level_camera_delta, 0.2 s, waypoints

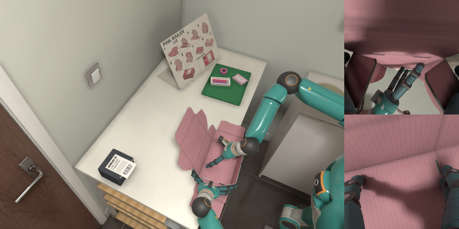R 215 1062 596, -42 85 32, 57 -3 82, 126, tips 0 -76 145, 12 74 147, -12 75 147. L 189 1062 467, 34 60 73, -91 2 41, 126, tips 0 94 132, 12 -88 138, -12 -98 131. Base. Camera 1880, 0 78 62, 100 0 0

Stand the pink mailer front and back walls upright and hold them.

R503516500500502497492t500507503i500500500m500487504 L501499502498499499500t500500500i500499499m500503502
